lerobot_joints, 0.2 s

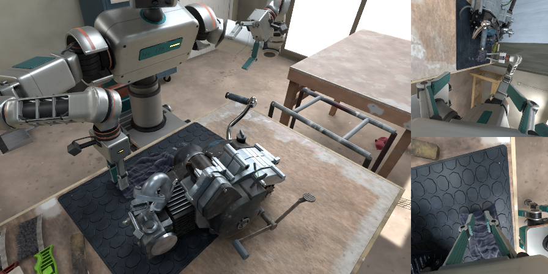R joints 111 71 -77 113 -131 125 87, 543 -425 36, 0 -1 -100, -100 -3 0, 28. L joints 87 48 -26 122 -93 95 40, 500 126 259, 4 -86 -52, -11 -52 85, 144. Torso joints 130. Camera 1092 -624 654, -54 55 -64, 69 72 3
{"right_j1.pos": 110.7, "right_j2.pos": 71.1, "right_j3.pos": -76.8, "right_j4.pos": 113.3, "right_j5.pos": -130.7, "right_j6.pos": 125.1, "right_j7.pos": 86.7, "right_grip.pos": 20, "left_j1.pos": 86.9, "left_j2.pos": 47.9, "left_j3.pos": -25.7, "left_j4.pos": 121.9, "left_j5.pos": -93.1, "left_j6.pos": 95.1, "left_j7.pos": 39.7, "left_grip.pos": 100, "t1.pos": 130.0}

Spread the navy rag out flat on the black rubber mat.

{"right_j1.pos": 110.2, "right_j2.pos": 71.3, "right_j3.pos": -77.5, "right_j4.pos": 113.6, "right_j5.pos": -130.1, "right_j6.pos": 123.2, "right_j7.pos": 87.8, "right_grip.pos": 20, "left_j1.pos": 86.9, "left_j2.pos": 47.9, "left_j3.pos": -25.7, "left_j4.pos": 121.9, "left_j5.pos": -93.1, "left_j6.pos": 95.1, "left_j7.pos": 39.7, "left_grip.pos": 100, "t1.pos": 129.9}
